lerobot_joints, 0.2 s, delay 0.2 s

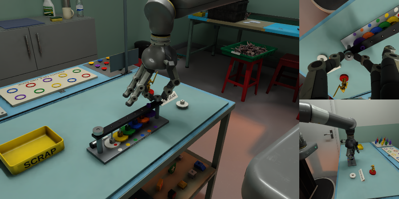R joints 55 62 80 109 -90 86 -44, 572 0 117, 0 1 -100, 40 92 0, 24, tips 0 -25 176, 30 104 173, 0 22 177, -30 103 173. Torso joints 733. Base. Camera 34 471 493, 68 -55 -49, -62 -79 3
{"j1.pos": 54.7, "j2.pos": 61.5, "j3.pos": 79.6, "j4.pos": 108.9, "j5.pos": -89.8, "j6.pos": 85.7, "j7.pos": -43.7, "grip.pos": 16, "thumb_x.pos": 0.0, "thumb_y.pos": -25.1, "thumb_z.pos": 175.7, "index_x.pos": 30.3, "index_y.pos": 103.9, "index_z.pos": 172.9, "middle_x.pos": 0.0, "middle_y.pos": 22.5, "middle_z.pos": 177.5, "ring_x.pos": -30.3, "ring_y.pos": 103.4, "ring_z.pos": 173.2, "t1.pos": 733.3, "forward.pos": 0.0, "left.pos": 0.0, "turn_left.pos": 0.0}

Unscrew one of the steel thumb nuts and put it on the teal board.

{"j1.pos": 54.9, "j2.pos": 61.4, "j3.pos": 79.8, "j4.pos": 109.2, "j5.pos": -89.7, "j6.pos": 85.5, "j7.pos": -88.3, "grip.pos": 6, "thumb_x.pos": 0.0, "thumb_y.pos": -17.9, "thumb_z.pos": 173.6, "index_x.pos": 30.3, "index_y.pos": 108.9, "index_z.pos": 169.6, "middle_x.pos": 0.0, "middle_y.pos": 12.7, "middle_z.pos": 174.3, "ring_x.pos": -30.3, "ring_y.pos": 108.1, "ring_z.pos": 169.9, "t1.pos": 732.7, "forward.pos": -0.2, "left.pos": 0.0, "turn_left.pos": 0.0}
